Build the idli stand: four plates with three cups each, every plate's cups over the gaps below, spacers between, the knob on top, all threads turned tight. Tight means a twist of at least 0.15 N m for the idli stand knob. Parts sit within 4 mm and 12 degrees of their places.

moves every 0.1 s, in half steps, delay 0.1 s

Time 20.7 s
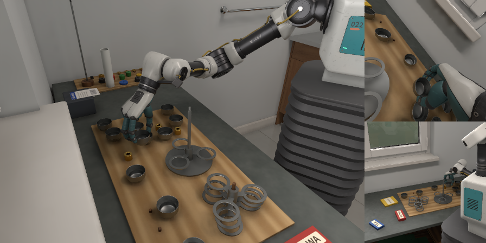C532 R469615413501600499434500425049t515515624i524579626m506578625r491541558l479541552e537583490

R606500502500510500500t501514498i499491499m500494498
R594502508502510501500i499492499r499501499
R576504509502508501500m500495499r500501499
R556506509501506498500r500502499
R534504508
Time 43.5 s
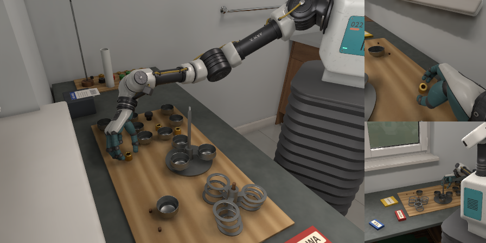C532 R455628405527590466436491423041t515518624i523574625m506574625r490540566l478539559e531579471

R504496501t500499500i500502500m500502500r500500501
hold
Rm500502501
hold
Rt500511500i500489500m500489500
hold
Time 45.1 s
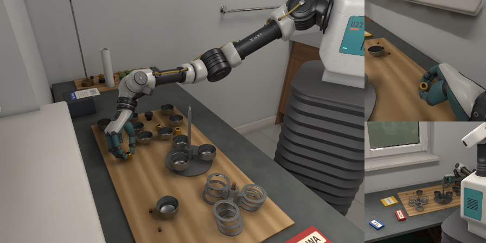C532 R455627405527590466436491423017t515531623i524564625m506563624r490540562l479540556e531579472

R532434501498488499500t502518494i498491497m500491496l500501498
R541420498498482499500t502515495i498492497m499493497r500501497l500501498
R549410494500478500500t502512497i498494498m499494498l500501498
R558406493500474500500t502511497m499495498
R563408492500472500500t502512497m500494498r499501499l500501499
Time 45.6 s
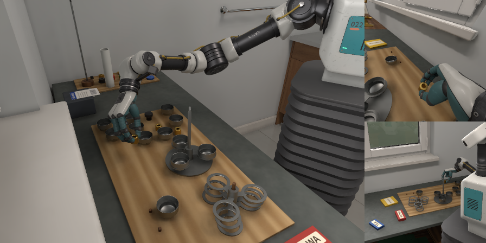C532 R463610405531590469446490416018t515530624i524563625m506563625r490541558l478541552e529575482

R568410493500472500500t502514496i499493498
R572414494502470501500t502515496i499492498m500493498r500501499
R575418494500470503500r500501499
R578426493499470502500
R584436495499468502500t501513496r500501499
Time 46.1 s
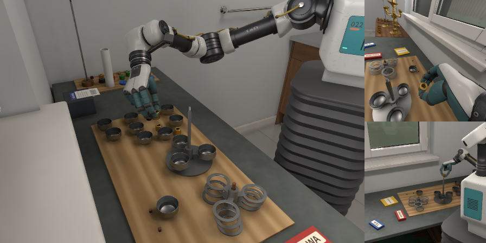C532 R481588403536591479470490405018t515530624i524564625m506563625r490542556l478542551e527567489

R580450497500468503500
R573470500500472503500t501511497i499493498m500494498
R558484499499478502500i499494498m500495498
R543494500499482502500t501510497
R528498499500488500500
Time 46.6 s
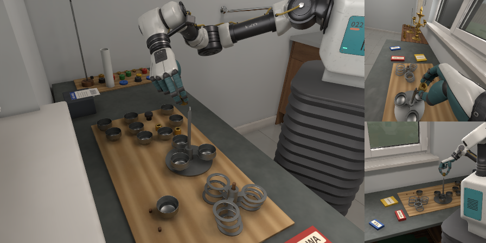C532 R500578403538592489495490401018t515530624i524563625m506562625r490543556l478542551e526562493

Rt501510498i499495499
Rt502512497
Rt502513497i499494499
Rt501512497
R503500500502500501500t501510497i499494498
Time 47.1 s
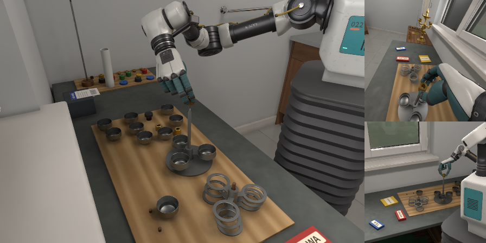C532 R503578403538592491501490401018t515530624i524564625m506562625r490543556l478542551e526563493

R505508496505500504500t501509497m500496498
R505514496506500505500t501508498i499495499m500497499
R504520498i499496499
R503524500t501512497i499494498m500495498
R502524501m500495498
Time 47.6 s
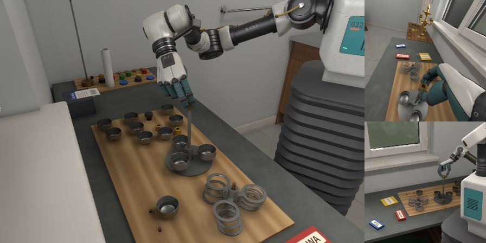C532 R504581402536593494501493400019t515529624i524563626m506563625r490543556l478542551e527566491

R502530501t501511497
R504544501
R504560501
R503570500t502510498i499495499m500496499
R503574500t502508498i499496499m500497499
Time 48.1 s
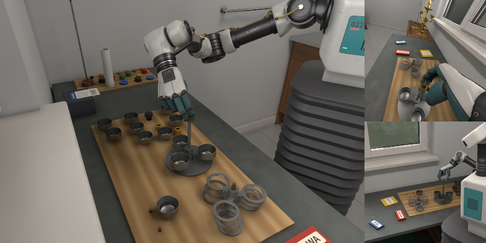C532 R504593402536593494501493400018t515529624i524563625m506562625r490543556l478542551e529570492

R503574500
R503566500t501508498
R503552500
R503536500
R504526501t501507498i500496499r500500501
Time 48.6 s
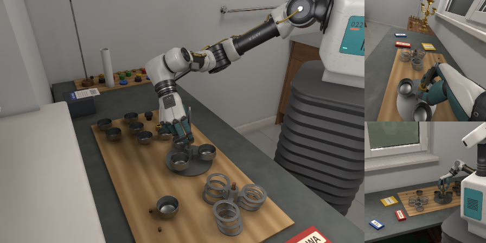C532 R504612402536593494501493400019t515529624i523563625m507562625r490543556l478542551e534579490

R503514502
hold
R503498500
Rt501509498
Rt501510498i499496499
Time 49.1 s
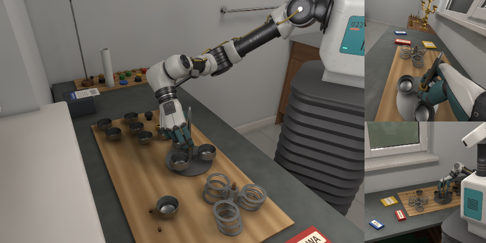C532 R504616402536593494501493400019t515529624i524563625m507562625r490543557l478542551e535581490

Rt501505499i499498499m500498499
R503496500t500499500i500499500m500499500
R503494500t500497500i500502500m500502500
Rt500496500i500504500m500504500
R502486501t500491500i500511500m500512500r500499502l500499501
R503476502t500493500i500509500r500498504l500500503
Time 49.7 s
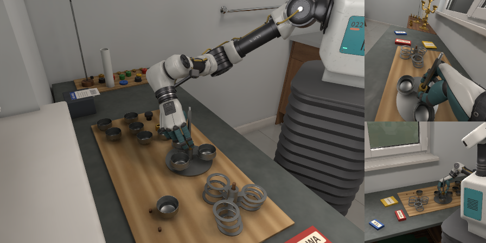C532 R504616402536593494501493400024t515526624i524565625m507564625r490543557l478542551e535582490

R497472498500502500500m500507500r500499503l500499504
R486478492500506500500t500499500r500497504
R474484478500512497500r500498504l501497504
R470488460500518497500l501498503
R472488437501526498500r500500502l501499503
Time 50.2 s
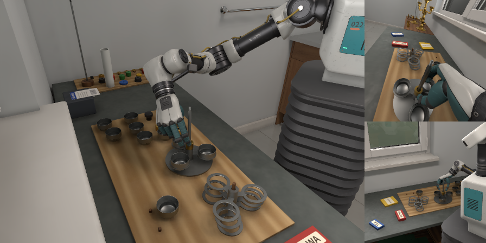C532 R500611400537593492496493400040t515519624i524574625m507575625r490539562l478540556e534581487

R477488418503532500500r500501502
R490490407503536500500l500500502
R505492404504536498500l500500501
R523492410506536499500r500501501
R542490417506536499500
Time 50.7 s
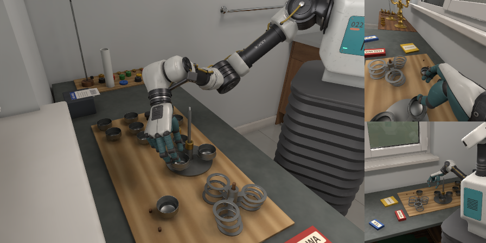C532 R496609379536592484468496405040t515519624i524574625m507575625r490540565l479539559e539589464

R561490428504536498500
R576490442502536497500
R584494461502536497500
R591494476500536497500
R585496486498534499500
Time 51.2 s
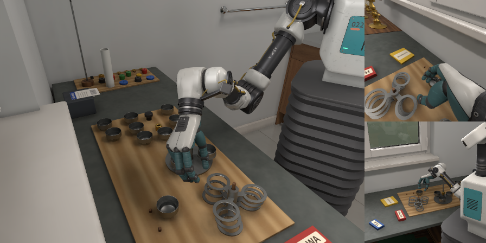C532 R511608361532592476439500420040t515519624i524574625m507575625r490541566l479539560e558600445

R574500491498528499500
R556504492498522499500
R542506491498516499500
R526504492500510500500
hold
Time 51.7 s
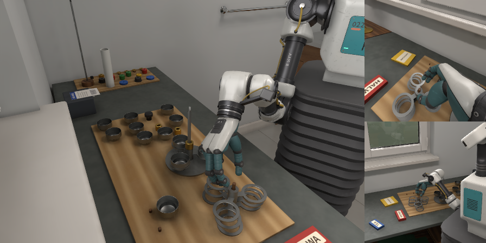C532 R528609358526591467422500437040t515519624i524574625m507575625r490541566l479539560e582607438

hold
hold
hold
R503514500
R504532498
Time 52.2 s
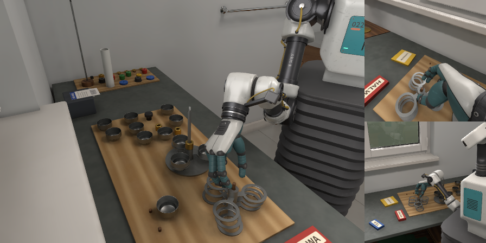C532 R529609357526591467421500439040t515519624i524574625m507575625r490541566l479539560e584607437

R503540500
R503534500
R502518501
R503504500
hold
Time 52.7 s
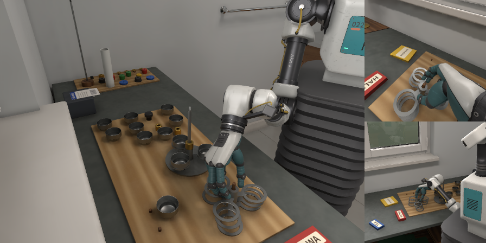C532 R529618357526591467421500439040t515519624i524574625m507575625r490541566l479539560e586609440

hold
Rt500506500i500494500m500494500
Rt500512500i500488500m500488500
Rt500511500i500488500m500488500
Rt500502500i500499500m500499500
Rt501507498i499499499m499498498r500500498l500500499
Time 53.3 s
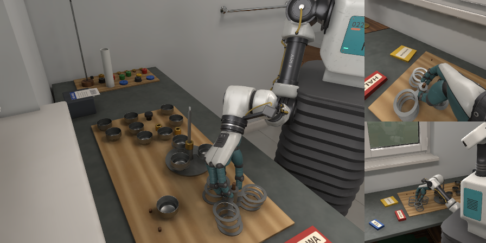C532 R529618357526591467421500439021t515528624i524564625m507565626r490541566l479539560e586609440

Rt502515495i499495498m499495497r500500497l501500497
R502492501t502519493i499491497m499492496
R502476501t502518494r500500497l501501497
R501456498t502518495i499491498m500491497r499500497l500500497
R503442500
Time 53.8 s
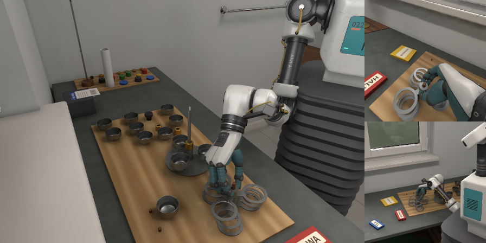C532 R530617357526591467421500439018t515531623i524563625m506564624r491540563l479539556e586609440

R502440501t502519494m500490497r500500497l500500498
R496448502497498500500i498491497l500501498
R486458505500494500500
R474456511500484500500i498490497r500501498l500501498
R465448516501476498500
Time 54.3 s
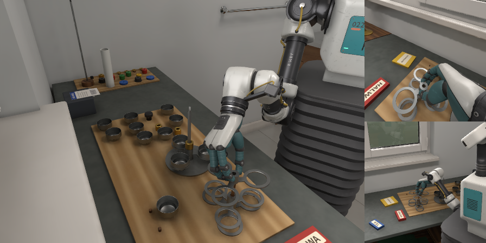C532 R528604357526591467422500437017t515531624i523563625m506564625r490540559l479540553e581606436

R459442524503470500500
R459442532502466501500r499501499l500501499
R460444540500464503500
R461446548502464504500
R462448557502464504500t501518494r500501499
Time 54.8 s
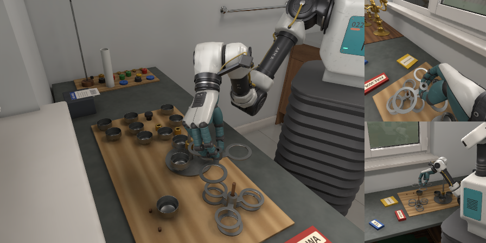C532 R518591364534591477442501419017t515531624i523563625m506564625r490542557l478541551e555597444

R466450562500464503500
R468454569500462503500
R472458574500462503500
R478464579500464500500
R483470582498464499500
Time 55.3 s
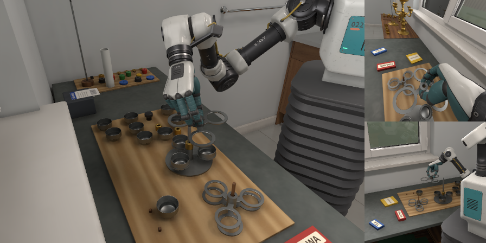C532 R508580382536593490472500404017t515531624i523563625m506564625r490543556l478542551e533582463

R488482576498466496500
R492492564498470496500
R492502547500478497500
R493506532500486497500
R497504518
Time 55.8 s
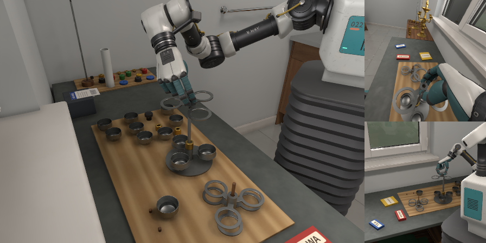C532 R504577400539592499500499400017t515531624i523563625m506564625r490543556l478542551e526569481

R501498506501498498500
hold
hold
R503500502495494504500
R505504504490490507500
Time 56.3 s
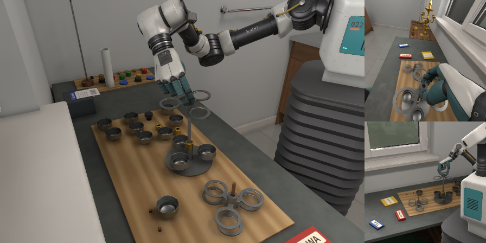C532 R503578402541591501503500400017t515531624i523563625m506564625r490543556l478542551e526568482

R506508505491490506500
R506512502493494502500
R504518501
R503522500
R503526500
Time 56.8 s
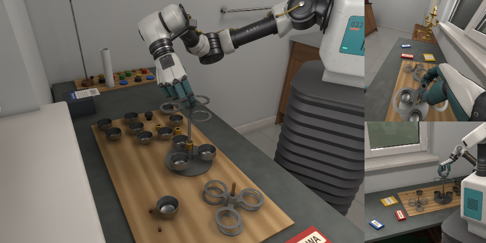C532 R504582403538593498510494401017t515531624i523563625m506564625r490543556l478542551e526568486

R503532500
R503546500t502517494m500489495
R503562500
R502570501
R503570502
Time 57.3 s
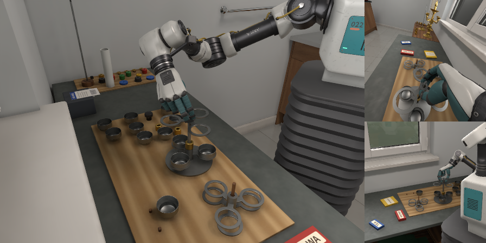C532 R504594402538593498510494401018t515531624i523563625m506564625r490543556l478542551e529573487

R504558501
R504544501
R502528501
R502520501
R504510501
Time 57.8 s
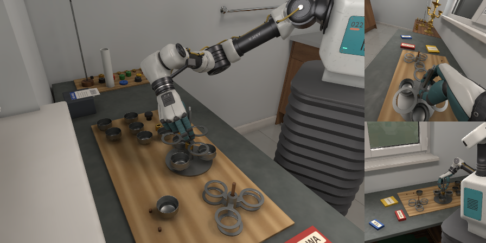C532 R504609403538593498510493401017t515531624i523563625m506564625r490543556l478542551e533579487

hold
hold
Rt501513496i499492497m500492496
R502494501t500504499i500497499m500497499
Rt500499500i500501500m500501500
R503492500t500497500i500503500m500503500
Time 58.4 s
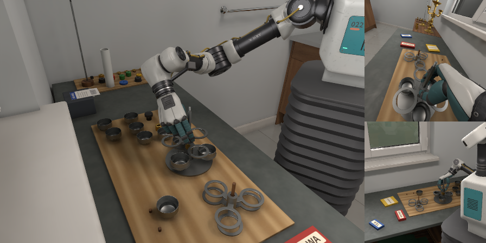C532 R504610403538593498510494401018t515531624i523564625m506564625r490543556l478542551e533580486

R504482501t500495500i500505500m500505500
R503474500t500482500i500518500m500517500r500500503l500499504
R492478491500500503500t501479500i500521500m500520500r500499504l500499503
R481490478504500505500i500515500r500498507l501498506
R469498462504502511500t500492500l500499503
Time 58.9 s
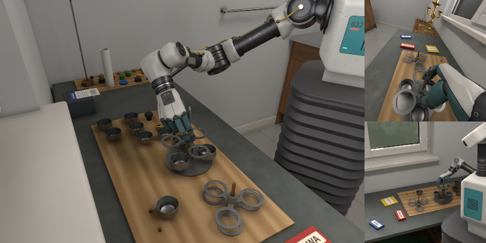C532 R503607402537593498510494401051t515515624i523581626m506580625r490542559l478541554e532579485

R461500448505504516500r500501503l500500503
R460502437506508522500r500500502l500500502
R462506427505510526500r500500502l501499502
R469510422503514530500l501500501
R477514420500516533500r500499501l501500501
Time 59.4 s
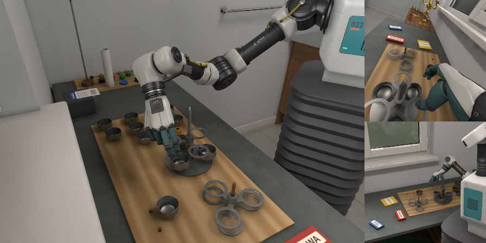C532 R492608388523597501505499400065t515506624i523586626m506587625r490541565l478539558e535584461

R488516423500518533500
R495516424502520531500
R502516427501522528500
R510518430501524528500
R515518434502524524500
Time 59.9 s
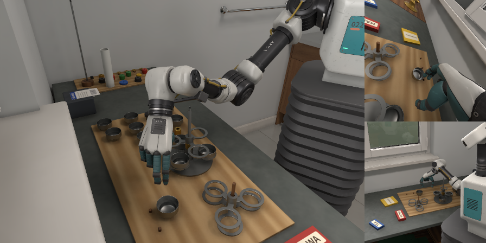C532 R487613367497600501488500401065t515506624i523586626m506587625r490540566l479539559e546589441

R517516440503522520500
R512512454504518515500
R508510466503512510500
R503504482501506506500
hold
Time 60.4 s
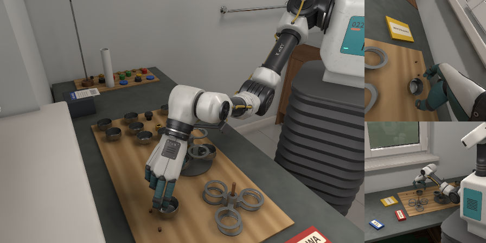C532 R489618353482598505471500404065t515507624i523586626m506587625r490540566l479539559e558590427

hold
hold
R502512501
R503530500
R504536501
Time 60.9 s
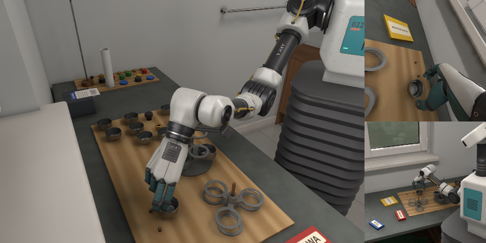C532 R489619353481598505470500404065t515507624i523586626m506587625r490540566l479539559e559590427

R504530501
R503516502
hold
hold
hold
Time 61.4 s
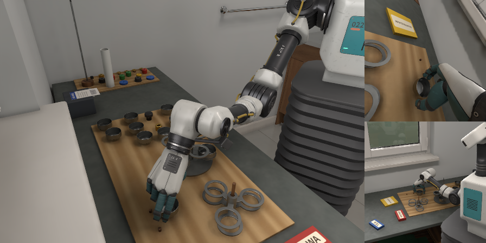C532 R490626353481598505470500404065t515507624i523586626m506587625r490540566l479539559e560592428

Rt500506500i500490500m500495500
hold
Rt500506500i500496500m500495500
Rt500505500i500498500m500495500
Rt501500500m500495500
Rt501506500i500496500m500498500
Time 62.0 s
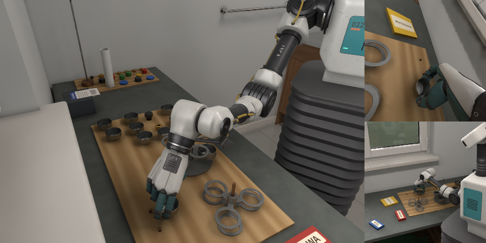C532 R490626353481598505470500404051t515513624i524579626m506580625r490540566l479539559e560592428

Rt501520497i499490498m500493498r500501498l500500498
Rt502533493i499484497m500488497r500500497
R503490500t502529494r500500497l501500497
R503478502t502527494i499483497m500487497r500500497
R507466510500502500500t502522496i498486498m500490498r500500497l501501498
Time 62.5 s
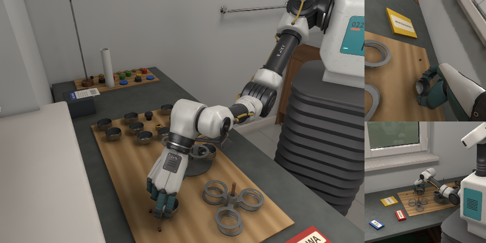C532 R490625353481598505470500404047t515516624i524578625m506577625r490540563l479539557e560592428

R515462524501506498500t502517497i498489498m500493498r500500497l500500498
R521454538501514498500t501513498i499491499m500495499r500500497l500500498
R528442553501522498500t501510499i499493499m500497500l500500498
R535438566500528500500t501508499i499494499m500498500r500501497l500501498
R541438578500532500500
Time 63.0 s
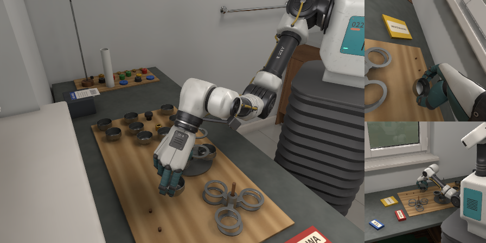C532 R494614362483598508459500409048t515514624i524578625m507578625r490540559l479540553e562596432

R545444584500534500500l500501499
R546454585500534500500t501511499i499492499m500496499r499501499l500501499
R546470579500532500500t501513499i499491499m500495499
R544486568503528500500t501514498r500502499l500501499
R536500552503524500500
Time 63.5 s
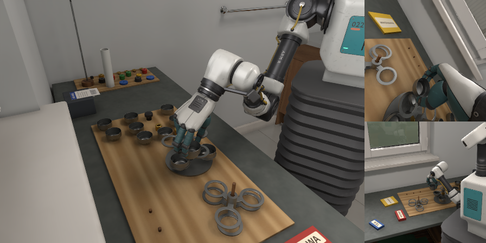C532 R505603383485598511434498424048t515514624i524577625m506577625r490542557l478541552e569604441

R529508534501518498500r500501499
R520508520501510498500t501513499
hold
Rt501512499i499492499
Rm500496499
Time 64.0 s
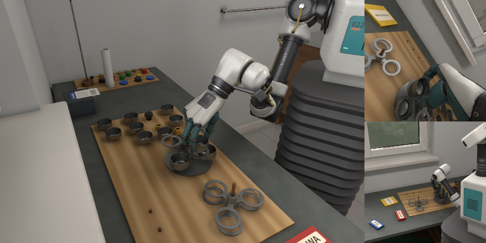C532 R510605390487598513427500432048t515514625i524577625m506577625r490543556l478542551e575608444

Rt501511498
R504502501
R504514501502500501500i500493499m500497499
R503522502t501512499i499492499m500496499
R503524502t501513499
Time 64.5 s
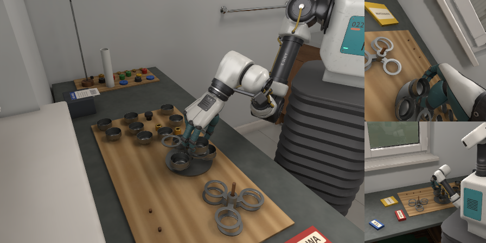C532 R510607390487598514427500432048t515514624i524577625m506577625r490543556l478542551e576608445

R503516502
R503506500
hold
hold
hold
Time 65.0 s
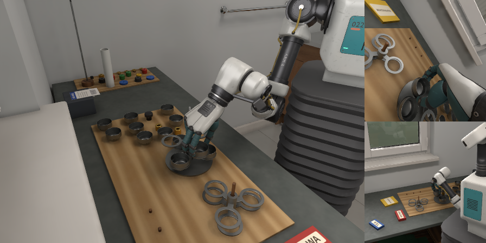C532 R510611390487598514427500432048t515514624i524578625m506577625r490543556l478542551e577609447

R503496502t500506500i500496500m500498500
R502494501t501500500i500499500m500499500
R502494501t500498500i500502500m500502500
R503490500t500496500i500504500m500504500
R503482500t500493500i500509500m500509500r500499502l500499501
R500472500t500494500r500497503l500500503
